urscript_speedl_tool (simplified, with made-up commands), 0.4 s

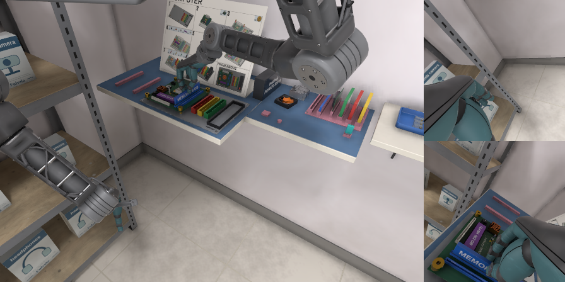R -83 433 795, -6 100 -1, -82 -4 58, 0, tips 15 40 123, 23 55 126, 7 56 125, -10 43 55. L -307 732 498, 0 100 -1, 34 -1 -94, 96, tips 15 12 123, 21 -106 124, 4 -106 125, -13 -107 122. Camera 1364, 0 64 77, 100 0 0

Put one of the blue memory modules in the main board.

right: speedl(in_tool([0.000, 0.002, -0.017, 0.00, 0.00, 0.00]), a=5)
right: rq_move(224)
right: set_thumb([-0.007, -0.084, 0.029])
right: set_index([0.009, 0.056, 0.016])
right: set_middle([0.003, 0.054, 0.019])
right: set_ring([0.000, -0.001, 0.007])
left: speedl(in_tool([0.000, 0.000, 0.000, 0.00, 0.00, 0.00]), a=5)
left: rq_move(0)
left: set_thumb([0.000, 0.000, 0.000])
left: set_index([0.000, 0.000, 0.000])
left: set_middle([0.000, 0.000, 0.000])
left: set_ring([0.000, 0.000, 0.000])
